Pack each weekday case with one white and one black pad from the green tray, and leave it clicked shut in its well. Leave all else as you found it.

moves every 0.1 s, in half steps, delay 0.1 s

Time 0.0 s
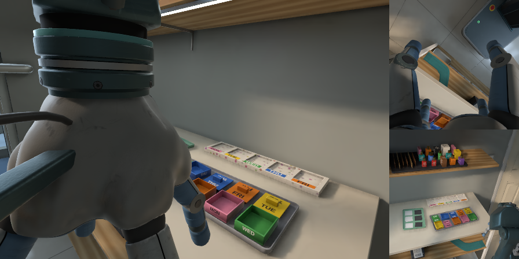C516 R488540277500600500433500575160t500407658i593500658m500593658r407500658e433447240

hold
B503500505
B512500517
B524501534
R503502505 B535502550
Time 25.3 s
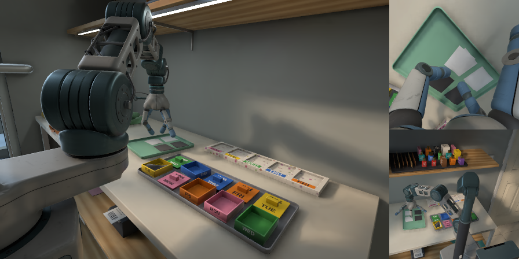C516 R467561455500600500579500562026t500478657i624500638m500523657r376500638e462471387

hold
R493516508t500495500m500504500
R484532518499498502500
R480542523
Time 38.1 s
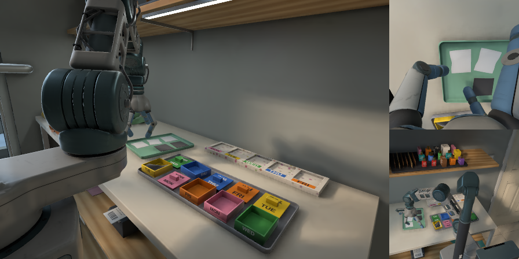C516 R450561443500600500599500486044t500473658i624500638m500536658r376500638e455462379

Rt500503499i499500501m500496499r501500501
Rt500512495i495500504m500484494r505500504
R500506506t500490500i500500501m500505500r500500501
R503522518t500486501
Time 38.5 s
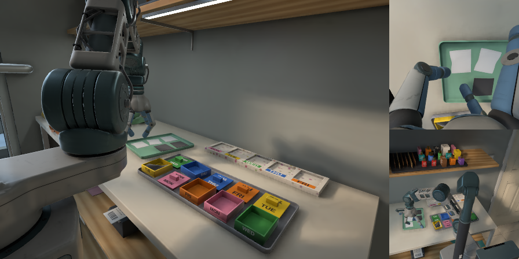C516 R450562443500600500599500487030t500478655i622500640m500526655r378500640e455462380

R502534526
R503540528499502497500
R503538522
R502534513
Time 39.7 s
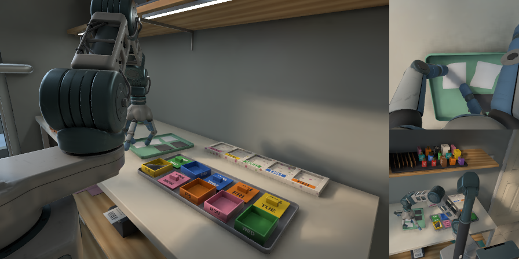C516 R450572449500600500599500486037t500472657i628500634m500529657r372500634e454469388

Rt500500501
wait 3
Rt500508500m500492500
hold
Rm500493500
hold
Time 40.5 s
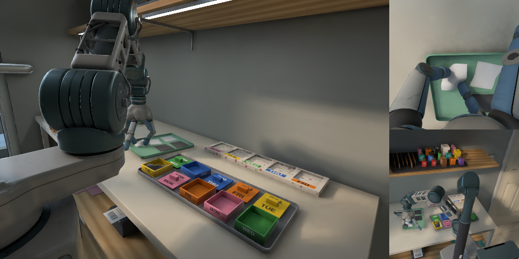C516 R450572449500600500599500486022t500480657i628500634m500521657r372500634e454469388

hold
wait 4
Rt500512500m500493500
hold
Rm500493500
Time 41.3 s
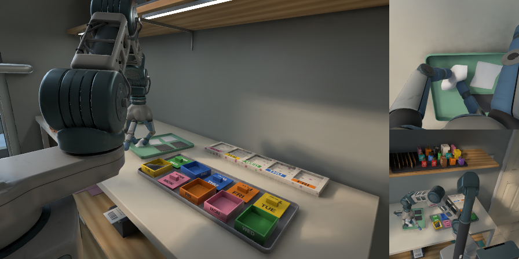C516 R450572449500600500599500486007t500490657i628500634m500515657r372500634e454469388

Rm500492499
hold
hold
hold
hold
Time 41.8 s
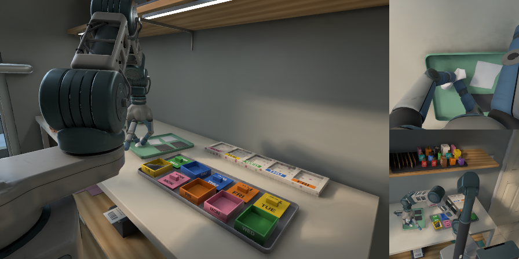C516 R450572449501600500599499485000t500492657i628500634m500511657r372500634e454469388

hold
R501478498500490500500
R504450495500476500500
R513440487500458500500t500501499
R522450478497444501500
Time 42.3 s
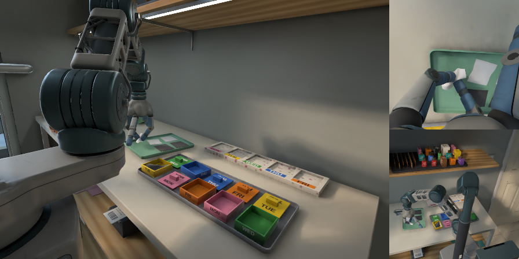C516 R452563448501600501600499508000t500491657i628500634m500510657r372500634e455466384

R531466468497436501500
R538476462500436500500
R541486459500436500500
R543492459498434499500
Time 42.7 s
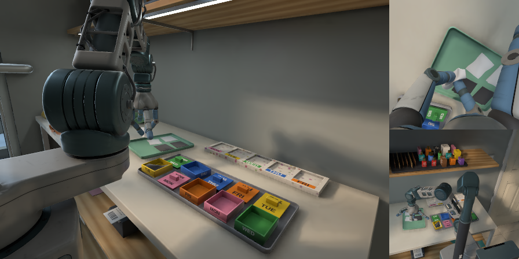C516 R460558440500600500585500553000t500491657i628500634m500510657r372500634e460461376

R543496459498434499500
R541498459500436500500
R541498459500436500500
R543498459498434499500
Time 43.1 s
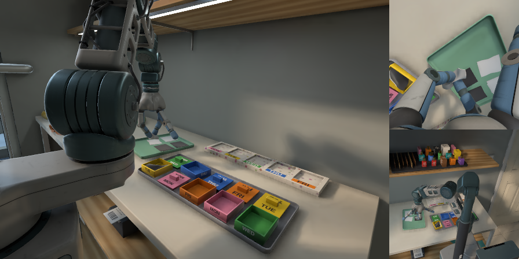C516 R468558432500600501556499583000t500491657i628500634m500510657r372500634e465458368

R543496459498434499500
R543498457498436499500
R543498459500436500500
R543498459499434502500
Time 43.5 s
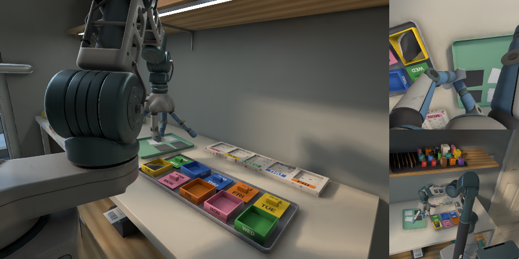C516 R478557422500600500505499600000t500491657i628500634m500510657r372500634e470456360

R541498459497434501500e527498462
R543496459498436499500
R543498457498436499500
R543500459500436500500
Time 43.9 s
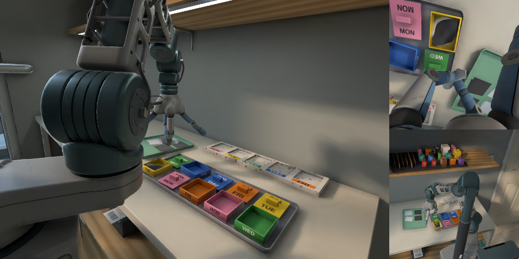C516 R487557413500600500458500591000t500491657i628500634m500510657r372500634e475456353

R541502459500436500500
R543502459500436500500
R541506459500434500500
R541510459500434500500
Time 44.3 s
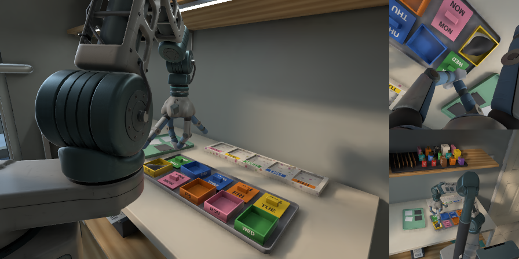C516 R496558405500600500421500561000t500491657i628500634m500510657r372500634e479455346

R541512459498434499500
R540516460498434499500
R540520462500436500500
R536518466500442500500
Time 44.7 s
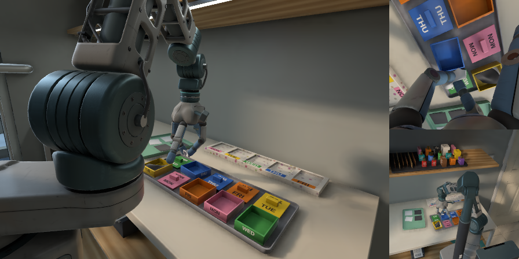C516 R503561397500600500403500524000t500491657i628500634m500510657r372500634e483455341

R522512478501464498500
R507504492501486498500
hold
hold
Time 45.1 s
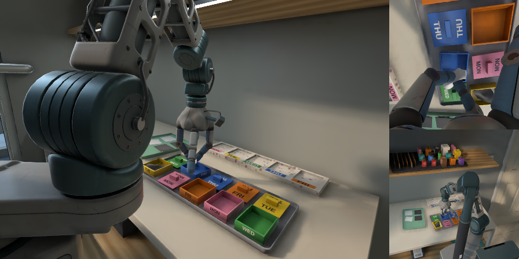C516 R506562394500600500400500507000t500491657i628500634m500510657r372500634e484455340

R509516492500502500500
R515532486
R513540487499502502500
R506534496500502500500
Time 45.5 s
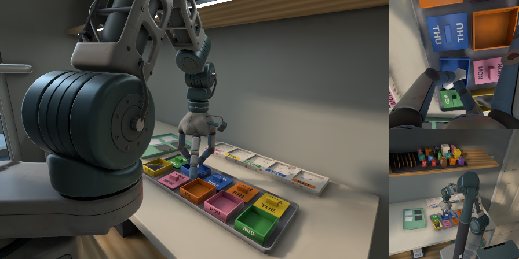C516 R508568392500600500400500508000t500491657i628500634m500510657r372500634e486457341

R500522500
hold
hold
hold
Rt500489499m500507500
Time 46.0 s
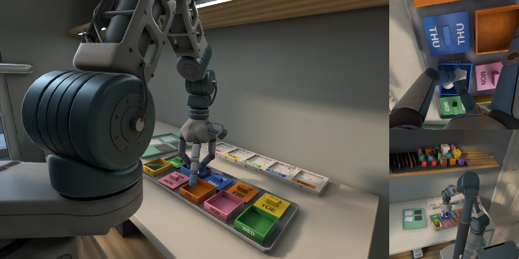C516 R508570392500600500400500509000t500491657i628500634m500510657r372500634e487458342

hold
Rt500487501m500507500
Rm500508500
Rm500508500
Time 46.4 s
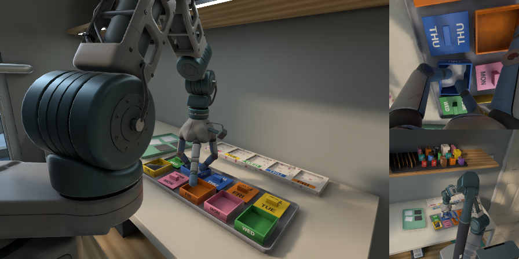C516 R508570392500600500400500509020t500478657i628500634m500517657r372500634e487458342

hold
hold
hold
hold
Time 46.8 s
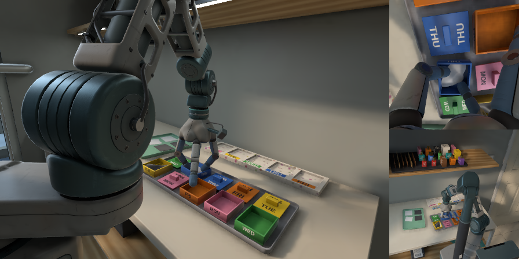C516 R508570392500600500400500509029t500476658i628500634m500524657r372500634e487458342

R498468506t500503499i496500504m500497499r504500504
R496440518500502500500t500506497i494500506m500493497r506500506
R489438553500506500500t500502499i496500504m500498499r504500504
R480456588499508502500t500498501m500502501r501500501
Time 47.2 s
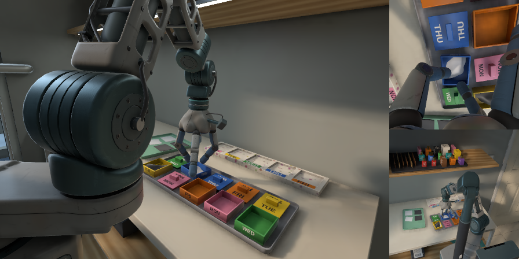C516 R507561397500600500401500511021t500480656i624500638m500520655r376500638e485456342

R475476610497510501500m500503502
R473488615500510500500
R473494615501510498500
R472496617501510498500
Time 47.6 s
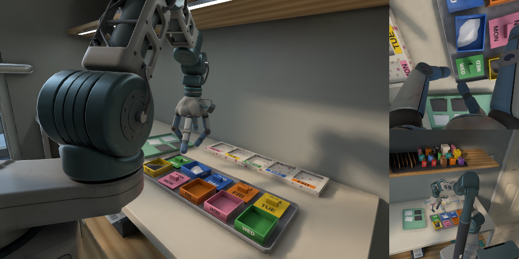C516 R501557424500600499402500519027t500477657i624500638m500523657r376500638e482461359

R472498617500510500500
R473502615502508501500e486556588
R474508613503508499500
R476516606503508499500
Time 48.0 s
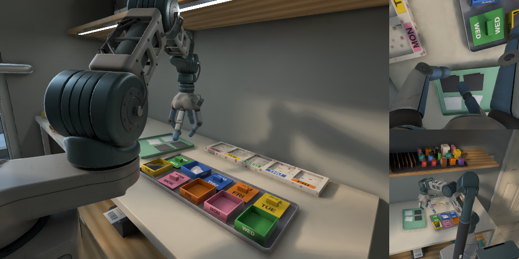C516 R496558445500600499403500524027t500477657i624500638m500523657r376500638e479473379

R479520592503508499500
R486520569503506499500
R494512538
hold
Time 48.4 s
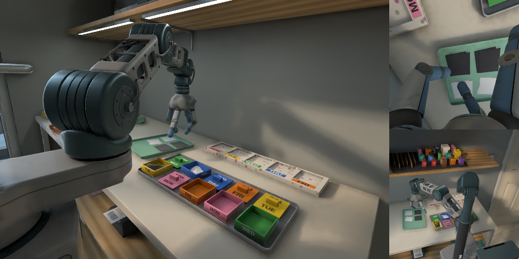C516 R492562460500600499404500529027t500477657i624500638m500523657r376500638e475483392

R500498500502500501500
hold
R500500500
R501500498500504500500
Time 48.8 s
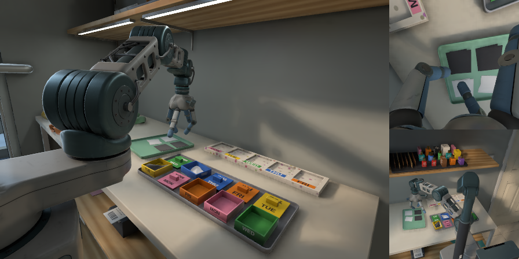C516 R492562460500600500404500529027t500477657i624500638m500523657r376500638e475483392

R497500491500528500500
R491500482500552500500
R487500477500564500500
R487498477500566500500
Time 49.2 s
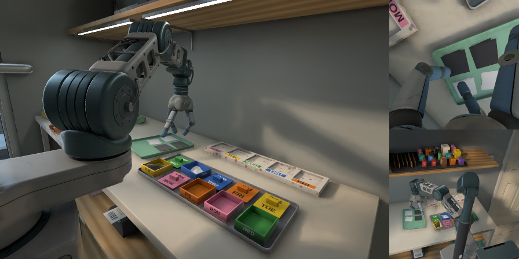C516 R490562457500600500421500562027t500477657i624500638m500523657r376500638e475479389

R487498477500566500500
R487500477500566500500
R487500477500566500500
R488500477500566500500
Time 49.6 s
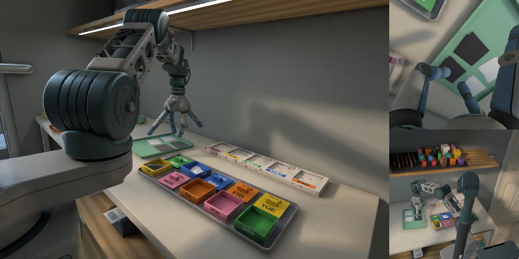C516 R488562452500600500454500589027t500477657i624500638m500523657r376500638e473474385

R488500477500564500500
R487500477499564502500
R487500477499566502500e499486483
R487498477500566500500
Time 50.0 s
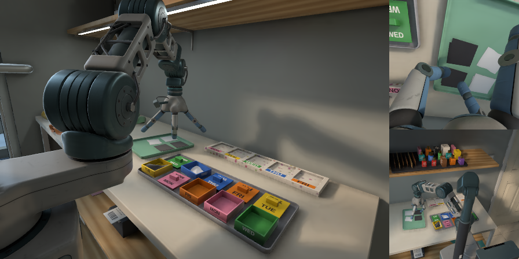C516 R485562448500600500501500600027t500477657i624500638m500523657r376500638e472470382

R488498477500566500500
R486500479500566500500
R487500477500566500500
R487500477499566502500
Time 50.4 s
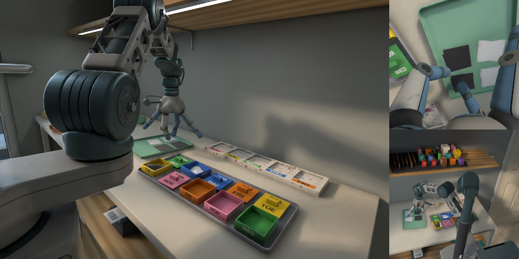C516 R482562442501600500553499585027t500477657i624500638m500523657r376500638e470466378

R487500477499566502500
R490500480500560500500
R494500487500538500500
R497498495
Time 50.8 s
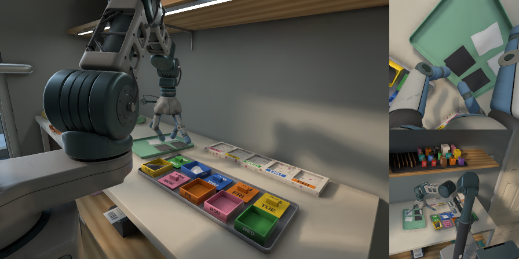C516 R480562439500600500579500561027t500477657i624500638m500523657r376500638e469463376

hold
hold
R491516508t500496500m500504500
R484534518
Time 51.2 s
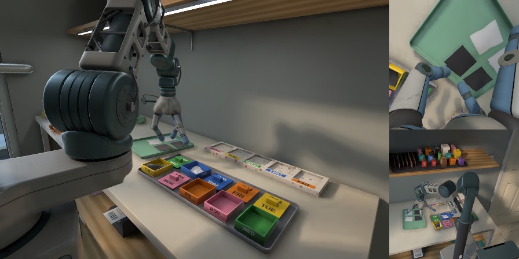C516 R479564440500600500579500562031t500475657i624500638m500524657r376500638e469463376

R480544523497498501500
R485540520
R492534512
R496526507
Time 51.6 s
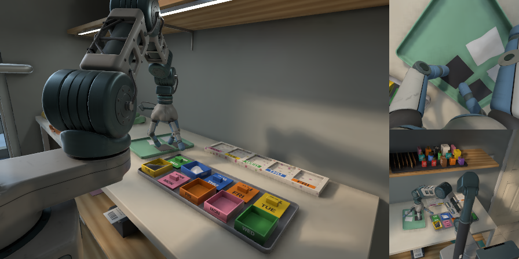C516 R476571443499600499578501562035t500473657i624500638m500527657r376500638e468468383

R497514501
hold
hold
Rt500485501i504500496m500502501r497500496
